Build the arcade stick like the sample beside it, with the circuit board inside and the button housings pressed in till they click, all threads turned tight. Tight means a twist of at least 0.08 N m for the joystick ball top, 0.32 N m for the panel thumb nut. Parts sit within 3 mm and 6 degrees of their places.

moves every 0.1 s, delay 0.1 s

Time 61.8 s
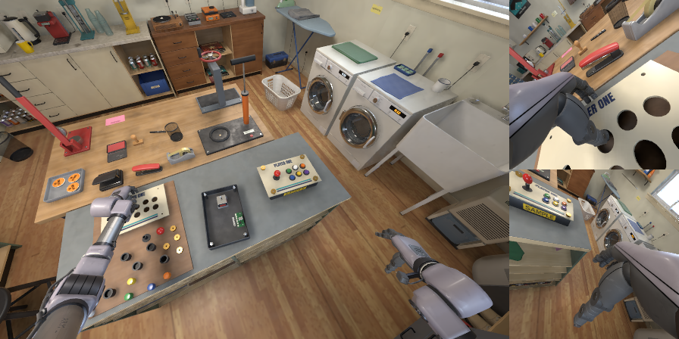C558 R618662269500600500519500598096t515488623i526605624m505606625r484606622l460602603e627602164 L349702335497600507542507409063t515492624i524414625m505414625r489460566l473463560e391630238 E511557

L500500500500501500500t501480499i499509500m500508499r500500499l500500499
L500500500500500500500t503459491i499519498m500516496r500500497l500500497
Lt506443480i498527495m500524492
L500500500t506445481i498527495m500525492r500500497
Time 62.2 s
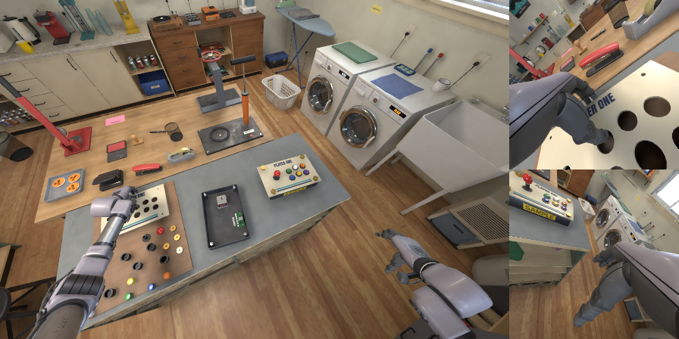C558 R618662269500600500519500598096t515488623i526605624m505606625r484606622l460602603e627602164 L349702335497600506542507409060t514490624i524416626m505416626r489460564l473463558e391630238 E511557

L500500500500501500500t506445479i498530494m500528491r500500497l500500498
L500500500500500500500l500500498
Lr500500497l500500498
Lt507445479r500499497l500500498
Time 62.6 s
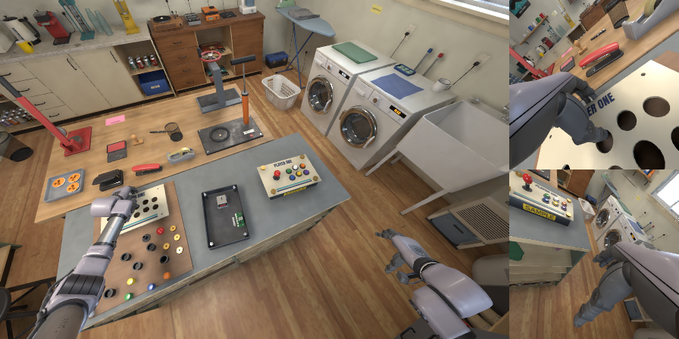C558 R618662269500600500519500598096t515488623i526605624m505606625r484606622l460602603e627602164 L349702335497600506542507409059t514489624i524416626m505415625r489460561l473463555e392630238 E511557

L500499500500501500500
Lr500499497l500499498
L499500500500500500500
hold
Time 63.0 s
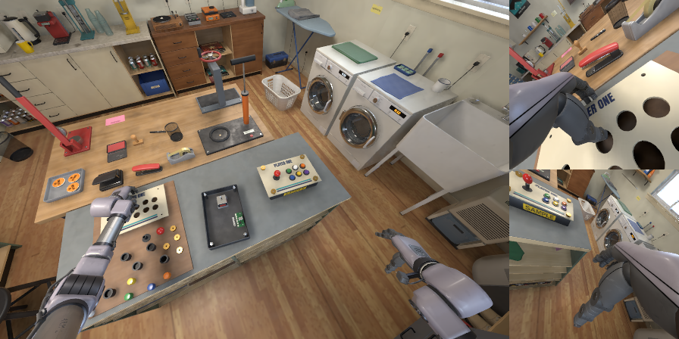C558 R618662269500600500519500598096t515488623i526605624m505606625r484606622l460602603e627602164 L349702334497600506541507409059t514489624i524416626m505415625r488459557l473462553e391630238 E511557

L500499500r500499499l500499499
L500496500
L500490500500501500500
L502481500t508445479r500499500l500499499
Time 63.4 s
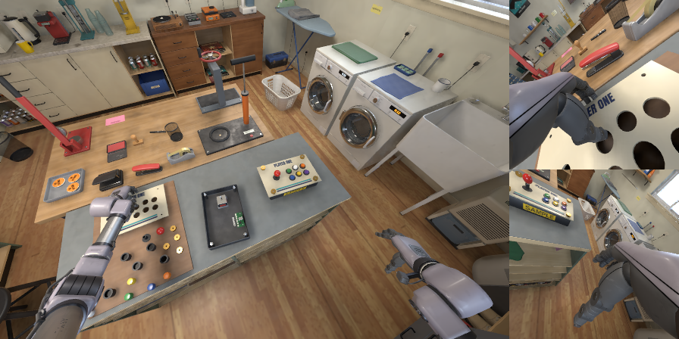C558 R618662269500600500519500598096t515488623i526605624m505606625r484606622l460602603e627602164 L349701334497600506541507409059t514489624i524416626m505415625r488458556l473461552e391630238 E511557

L505474500500502500500
L517473498500507500500
L531477496499512500500
L540485494499515500500
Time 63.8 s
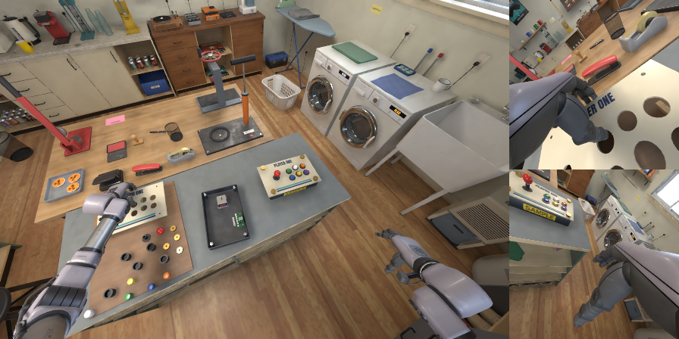C558 R618662269500600500519500598096t515488623i526605624m505606625r484606622l460602603e627602164 L354691334497600507535508407059t514490624i524416625m505416625r488457556l472460551e385627232 E511557

L543491494499516500500
L543494494499516500500
L545495494499517500500
L544495494499517500500
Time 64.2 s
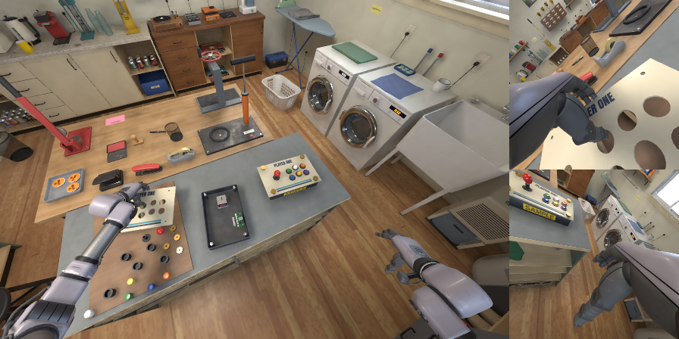C558 R618662269500600500519500598096t515488623i526605624m505606625r484606622l460602603e627602164 L372688331498600507513507401059t515490624i524416625m505416625r488457556l472460551e382626224 E511557

L543495494499517500500
L543495495499516500500
L544495495499516500500
L544495494499517500500
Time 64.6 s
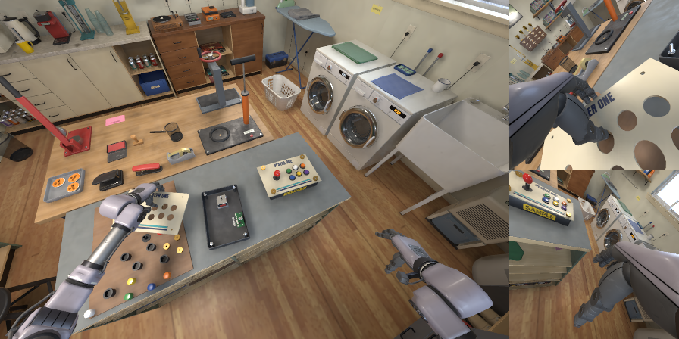C558 R618662269500600500519500598096t515488623i526605624m505606625r484606622l460602603e627602164 L390686329498600507489507401059t515490624i524416625m505416625r488457556l472460551e384628221 E511557

L544495494499517500500
L543495494499516500500
L544495495499516500500
L542495495499516500500
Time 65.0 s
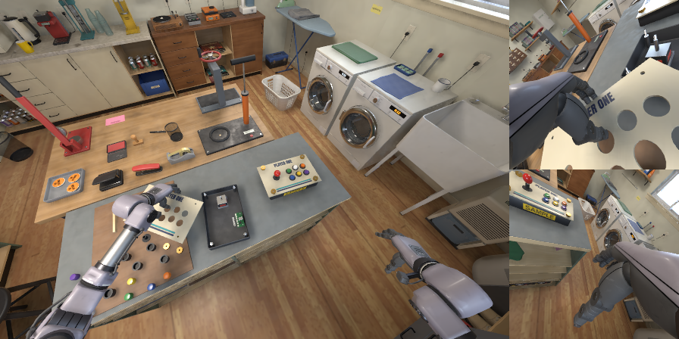C558 R618662269500600500519500598096t515488623i526605624m505606625r484606622l460602603e627602164 L409684326500600507465506406059t515490624i524416625m505416625r488457556l472460551e389633220 E511557

L542495495499516500500
L543495494499516500500
L543495494500516500500
L543495494500517500500
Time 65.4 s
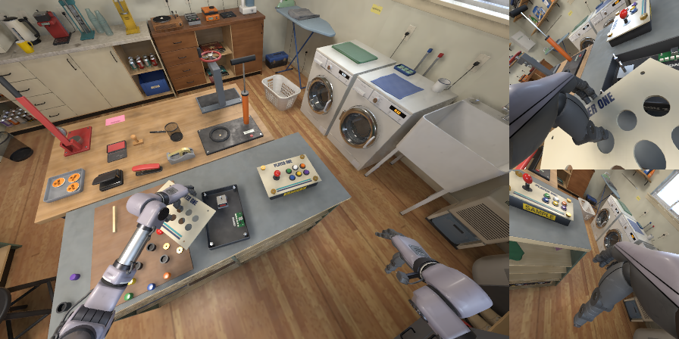C558 R618662269500600500519500598096t515488623i526605624m505606625r484606622l460602603e627602164 L428683324501600507444506417059t515490624i524416625m505416625r488457556l472460551e399640222 E511557

L543495494499516500500
L544494495499516501500
L543495495500516501500
L543495494500517500500
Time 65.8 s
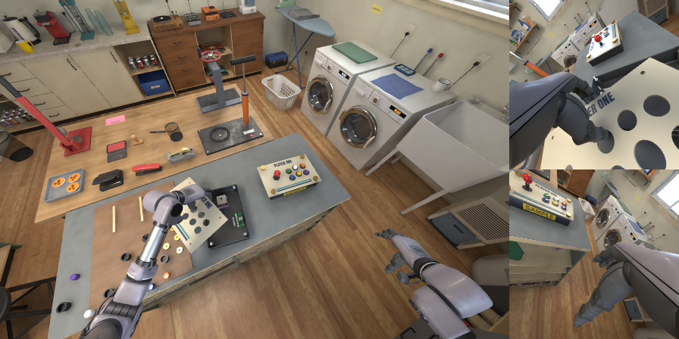C558 R618662269500600500519500598096t515488623i526605624m505606625r484606622l460602603e627602164 L446681322502600507426506433059t515490624i524416625m505416625r488457556l472460551e413646224 E511557

L543495494500516500500
L543495495500516501500
L544495494500516501500
L542495494500516501500
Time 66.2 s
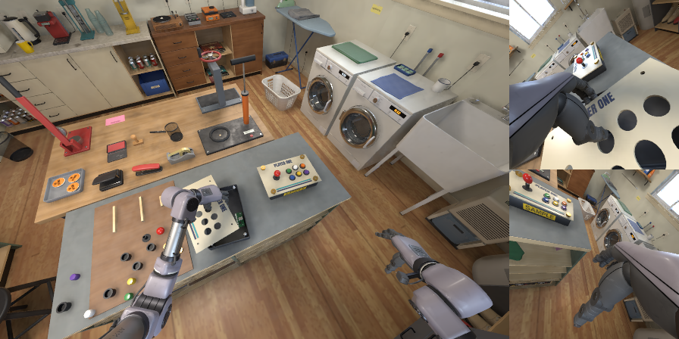C558 R618662269500600500519500598096t515488623i526605624m505606625r484606622l460602603e627602164 L464679319503600507412506453059t515490624i524416625m505416625r488457556l472460551e431650228 E511557

L541496494500516501500
L535501496500513501500
L525505497500509501500
L512505498
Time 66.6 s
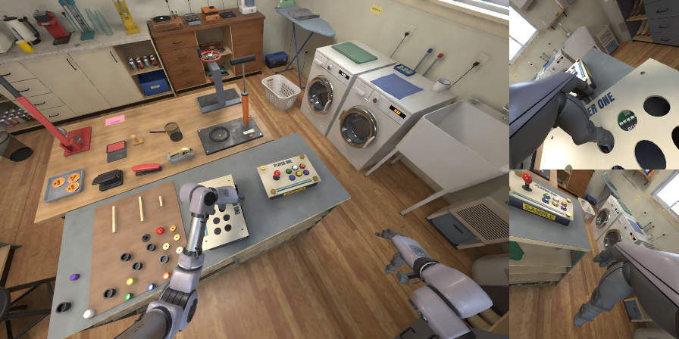C558 R618662269500600500519500598096t515488623i526605624m505606625r484606622l460602603e627602164 L480679317504600507404506472059t515490624i524416625m505416625r488457556l472460551e449650232 E511557

hold
L500499500500500500500
hold
hold
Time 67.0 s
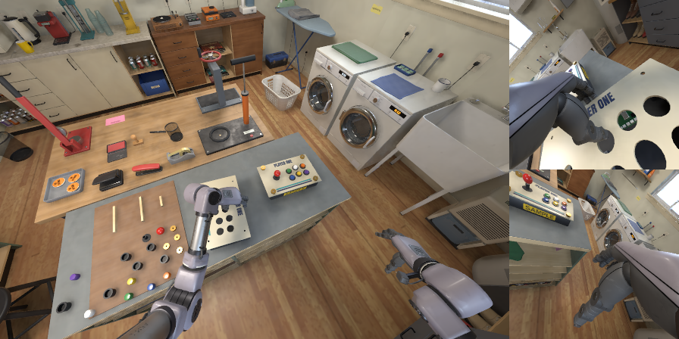C558 R618662269500600500519500598096t515488623i526605624m505606625r484606622l460602603e627602164 L482680317504600507404506474059t515490624i524416625m505416625r488457556l472460551e452650232 E511557

L499502501499500501500
L499504501
L500505501499500501500
L500505500499500501500
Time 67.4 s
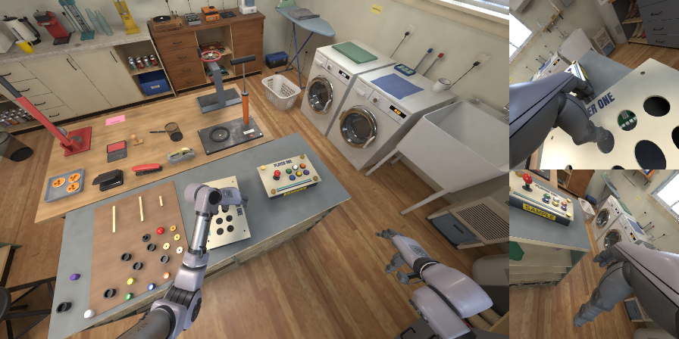C558 R618662269500600500519500598096t515488623i526605624m505606625r484606622l460602603e627602164 L482681317504600506404505474059t515490624i524416625m505416625r488457556l472460551e452650232 E511557

L500505500
L500505500
L500505500499500501500
L500505500
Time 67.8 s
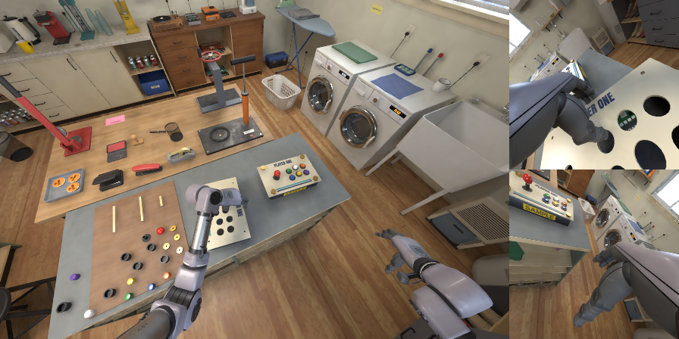C558 R618662269500600500519500598096t515488623i526605624m505606625r484606622l460602603e627602164 L482684317504600505404505474059t515490624i524416625m505416625r488457556l472460551e452650232 E511557

L500504501
L500505500
L500505500
L500505500
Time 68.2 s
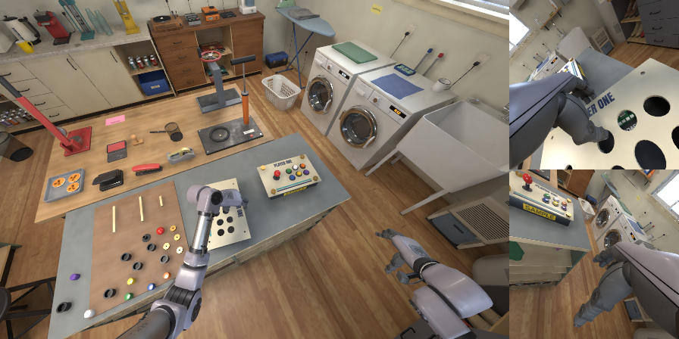C558 R618662269500600500519500598096t515488623i526605624m505606625r484606622l460602603e627602164 L482686317503600504404504474059t515490624i524416625m505416625r488457556l472460551e452650232 E511557

L500505500
L499505500
L499505500
L500505501
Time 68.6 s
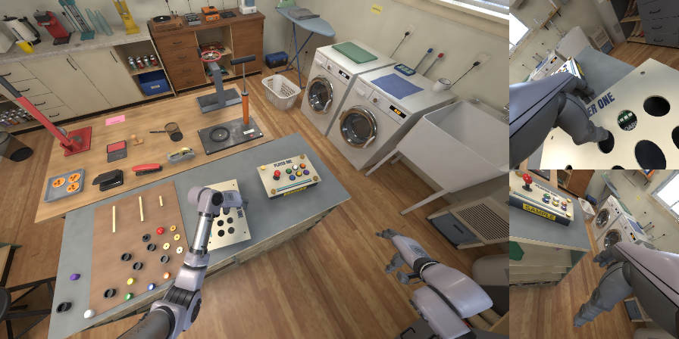C558 R618662269500600500519500598096t515488623i526605624m505606625r484606622l460602603e627602164 L482689317503600504404504474059t515490624i524416625m505416625r488457556l472460551e452650232 E511557

L500504501
L500503500
L500502500
L500502500
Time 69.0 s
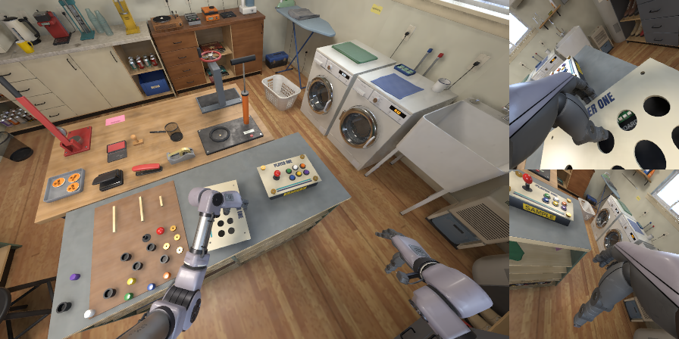C558 R618662269500600500519500598096t515488623i526605624m505606625r484606622l460602603e627602164 L482691317503600504404504474059t515490624i524416625m505416625r488457556l472460551e452650232 E511557

L500501501
L500502500
L500503500
L500504500
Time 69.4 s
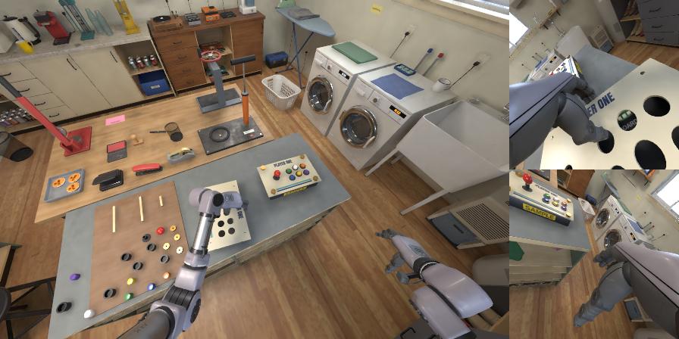C558 R618662269500600500519500598096t515488623i526605624m505606625r484606622l460602603e627602164 L482692317503600504404504474059t515490624i524416625m505416625r488457556l472460551e452650232 E511557

L500504500
L500505500
L499505500
L499504501
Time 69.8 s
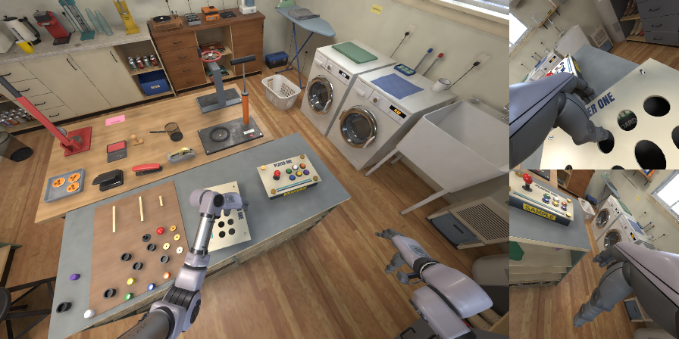C558 R618662269500600500519500598096t515488623i526605624m505606625r484606622l460602603e627602164 L482694317503600504404504474059t515490624i524416625m505416625r488457556l472460551e451650232 E511557

L500502501
hold
L500500500
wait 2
L500501500500499500500t504464492i498518498m500517497
Lt501494500i500503500m500503500
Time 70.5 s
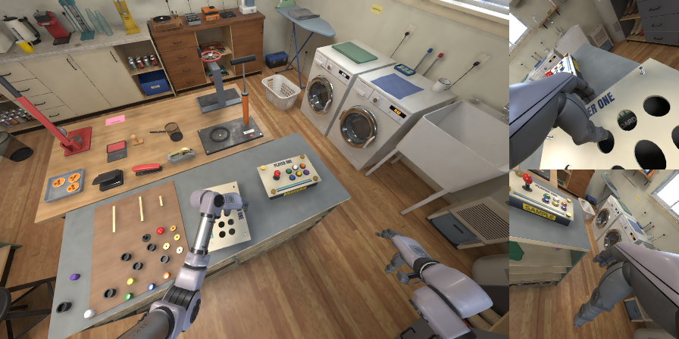C558 R618662269500600500519500598096t515488623i526605624m505606625r484606622l460602603e627602164 L482695317503600504404504474059t515490624i524416625m505416625r488457556l472460551e451650232 E511557

Lt500501500i500499500m500499500
hold
Lt500499500i500499500m500499500
Lt500499500i500499500
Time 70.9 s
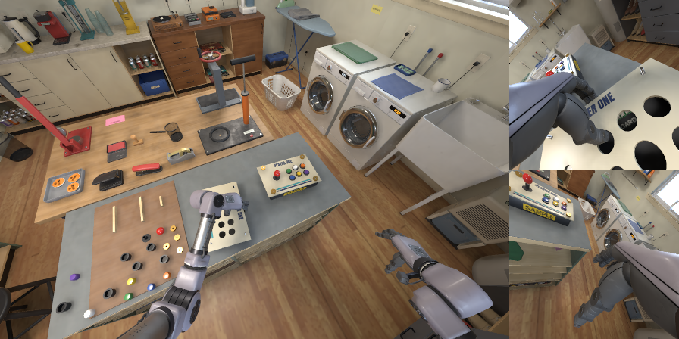C558 R618662269500600500519500598096t515488623i526605624m505606625r484606622l460602603e627602164 L482695317504600504404505473064t515493624i524414625m505414625r488457556l472460551e451650231 E511557

Lt500503499i500496500m500496500
Lt501505499i501492500m500492500r500502504l500501503
Lt501509499i501490500m500490500r500503506l501502505
Lt500506500r500503507l501502506
Lt500502501i500497500m500497500r500501506l500501505
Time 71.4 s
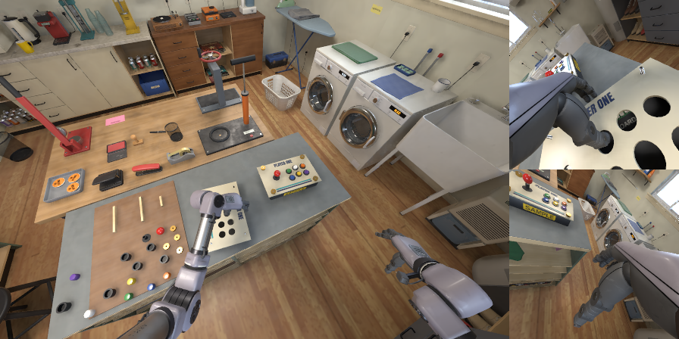C558 R618662269500600500519500598096t515488623i526605624m505606625r484606622l460602603e627602164 L482696317503600504404504473076t515498624i525406626m505406626r488459559l473461554e451650231 E511557

Lt500498501i500501500m500501500
L500498500t500496501r500500503l500500502
L500488500t500493500i500505500m500505500
L500478500t500491500i499507500m500507500r500500501l500500501
